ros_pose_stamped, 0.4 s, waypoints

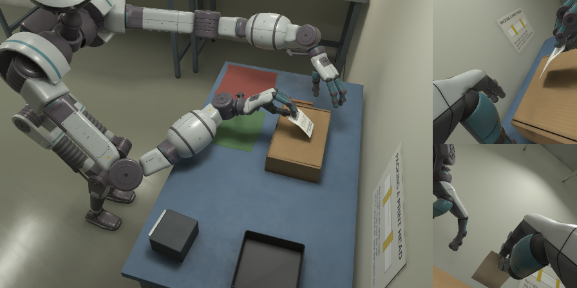R 966 25 1029, 92 -2 -39, 39 0 92, 0, tips 22 51 153, 30 67 154, 6 67 154. L 1084 194 991, 26 -17 -95, -66 69 -30, 105, tips 21 5 154, 29 -120 155, 6 -121 154. Base. Camera 997 -1006 1939, -20 65 -74, 96 29 0
right_pose: {position: {x: 0.9663, y: 0.0249, z: 1.0290}, orientation: {x: 0.595, y: 0.584, z: 0.384, w: 0.397}}
right_gripper: {position: 0.0000}
right_thumb: {thumb_x: 0.0222, thumb_y: 0.0511, thumb_z: 0.1525}
right_index: {index_x: 0.0301, index_y: 0.0669, index_z: 0.1535}
right_middle: {middle_x: 0.0060, middle_y: 0.0666, middle_z: 0.1542}
left_pose: {position: {x: 1.0838, y: 0.1943, z: 0.9906}, orientation: {x: -0.375, y: 0.914, z: -0.130, w: 0.088}}
left_gripper: {position: 0.1051}
left_thumb: {thumb_x: 0.0214, thumb_y: 0.0049, thumb_z: 0.1536}
left_index: {index_x: 0.0295, index_y: -0.1205, index_z: 0.1546}
left_middle: {middle_x: 0.0057, middle_y: -0.1207, middle_z: 0.1544}
base: {forward: 0.0000, left: 0.0000, turn_left: 0.000}

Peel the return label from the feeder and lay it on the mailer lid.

right_pose: {position: {x: 0.9695, y: 0.0280, z: 1.0280}, orientation: {x: 0.595, y: 0.584, z: 0.384, w: 0.397}}
right_gripper: {position: 0.0002}
right_thumb: {thumb_x: 0.0240, thumb_y: 0.0639, thumb_z: 0.1482}
right_index: {index_x: 0.0296, index_y: 0.0588, index_z: 0.1503}
right_middle: {middle_x: 0.0066, middle_y: 0.0615, middle_z: 0.1519}
left_pose: {position: {x: 1.0836, y: 0.1940, z: 0.9908}, orientation: {x: -0.375, y: 0.914, z: -0.130, w: 0.088}}
left_gripper: {position: 0.1049}
left_thumb: {thumb_x: 0.0214, thumb_y: 0.0048, thumb_z: 0.1537}
left_index: {index_x: 0.0302, index_y: -0.1196, index_z: 0.1547}
left_middle: {middle_x: 0.0058, middle_y: -0.1209, middle_z: 0.1544}
base: {forward: 0.0000, left: -0.0001, turn_left: 0.000}
